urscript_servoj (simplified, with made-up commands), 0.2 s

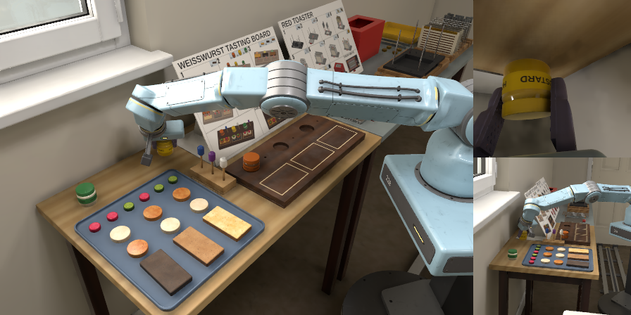R joints 0 79 -37 38 -9 69 53, 776 -214 52, 6 -47 -88, 99 13 0, 43. Torso joints 504. Camera 586 703 647, -3 -82 -57, -100 3 0
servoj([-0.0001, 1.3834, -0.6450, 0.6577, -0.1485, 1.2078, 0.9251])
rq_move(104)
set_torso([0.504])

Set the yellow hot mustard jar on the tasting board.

servoj([-0.0707, 1.2551, -0.6308, 0.8352, -0.1438, 1.1408, 0.8898])
rq_move(131)
